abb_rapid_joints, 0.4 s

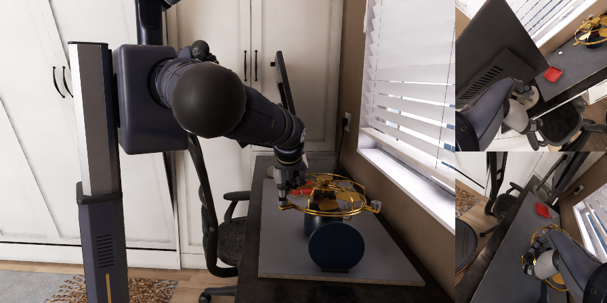R joints 95 105 -119 141 81 -39 -19, 333 -286 144, 0 0 -100, 63 78 0, 12, tips 15 28 124, 15 67 125, 6 43 74, -10 40 66, -22 39 60. L joints 100 80 -71 136 93 -76 29, 421 239 360, -1 1 -100, -87 50 1, 56, tips 15 -11 124, 23 -83 125, 7 -82 125, -10 -40 66, -21 -39 60. Torso joints 706. Base. Camera -117 -932 454, 41 89 -23, 91 -42 -2
T_ROB_R: MoveAbsJ [95.2,104.8,-118.8,140.7,80.8,-39.1,-18.6], vmax, fine, tool0;
T_ROB_R: g_MoveTo 12.1;
T_ROB_R: Set_thumb [15.3,27.8,124.1];
T_ROB_R: Set_index [15.5,66.7,125.2];
T_ROB_R: Set_middle [6.2,43.2,73.9];
T_ROB_R: Set_ring [-10.2,40.1,66.2];
T_ROB_R: Set_little [-21.6,38.7,59.5];
T_ROB_L: MoveAbsJ [99.6,79.9,-70.8,135.9,93.4,-75.6,29.1], vmax, fine, tool0;
T_ROB_L: g_MoveTo 56.0;
T_ROB_L: Set_thumb [15.3,-11.4,124.3];
T_ROB_L: Set_index [23.4,-82.5,125.4];
T_ROB_L: Set_middle [6.8,-82.4,125.1];
T_ROB_L: Set_ring [-9.7,-40.2,66.1];
T_ROB_L: Set_little [-21.2,-39.2,59.7];
Set_torso [706.3];
Set_base [0.0,0.0,0.0];

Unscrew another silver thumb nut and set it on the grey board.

T_ROB_R: MoveAbsJ [95.2,100.3,-116.7,135.2,98.3,-44.6,-44.0], vmax, fine, tool0;
T_ROB_R: g_MoveTo 0.0;
T_ROB_R: Set_thumb [15.8,38.4,121.1];
T_ROB_R: Set_index [16.3,55.9,122.5];
T_ROB_R: Set_middle [6.2,43.2,72.0];
T_ROB_R: Set_ring [-10.2,40.1,64.2];
T_ROB_R: Set_little [-20.6,39.2,57.5];
T_ROB_L: MoveAbsJ [99.6,79.8,-70.9,135.9,93.3,-75.7,29.2], vmax, fine, tool0;
T_ROB_L: g_MoveTo 56.4;
T_ROB_L: Set_thumb [15.5,-11.8,124.3];
T_ROB_L: Set_index [23.4,-82.7,125.4];
T_ROB_L: Set_middle [6.8,-82.6,125.1];
T_ROB_L: Set_ring [-9.7,-40.2,66.7];
T_ROB_L: Set_little [-20.6,-38.8,59.9];
